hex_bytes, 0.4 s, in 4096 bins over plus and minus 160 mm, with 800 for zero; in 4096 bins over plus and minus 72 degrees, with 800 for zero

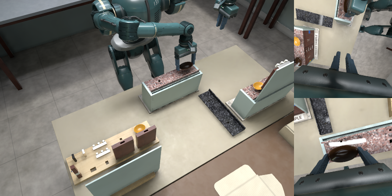R 213 838 838, 11 97 -21, -88 0 -48, 90. L 375 658 941, 0 100 0, -48 0 88, 18. Base. Camera 1039, 0 81 59, 100 0 0

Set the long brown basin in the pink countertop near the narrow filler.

7E080987B8028007F9379800800800800800800D5E800800800
